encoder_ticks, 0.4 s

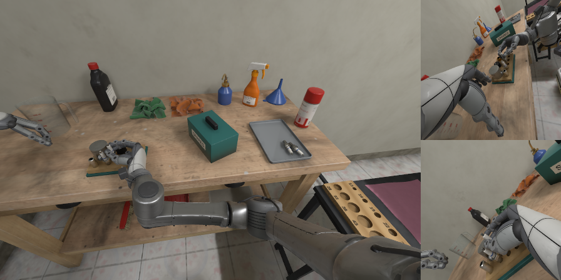R joints 41 3 -69 95 -44 -60 165, 565 255 252, 43 90 -3, 90 -43 2, 7, tips 17 39 134, 26 62 135, 7 62 135, -11 47 60. L joints 23 92 -9 107 117 -69 -33, 539 474 302, 0 0 -100, -58 82 -1, 104, tips 9 10 133, 25 -112 135, 6 -113 135, -11 -113 131. Torso joints 662. Base. Head -8 42. Camera 137 -8 646, 73 -10 -67, -14 -99 0
2509,2081,1259,3131,1548,1365,3924,7,17,39,134,26,62,135,7,62,135,-11,47,60,2314,3100,1941,3261,3375,1261,1672,104,9,10,133,25,-112,135,6,-113,135,-11,-113,131,662,0,0,2048,1958,2526

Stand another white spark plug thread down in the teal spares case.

2493,2080,1257,3105,1498,1393,3973,0,16,56,128,24,54,132,6,54,131,-11,46,61,2314,3100,1941,3261,3375,1261,1672,104,9,10,133,25,-112,135,6,-113,135,-11,-113,131,662,0,0,2048,1958,2526
